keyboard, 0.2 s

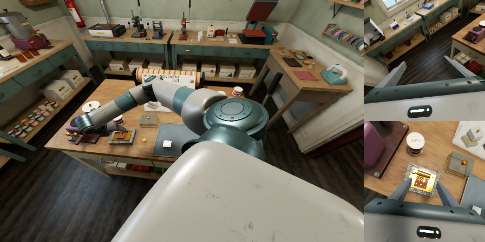R -415 656 441, 0 89 45, 98 -9 18, 85. L -565 213 -327, -71 59 38, 56 16 81, 128. Base. Head -59 51. Camera 769, 0 78 63, 100 0 0

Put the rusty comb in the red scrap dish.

R> a3 f10 i1 e4 j2
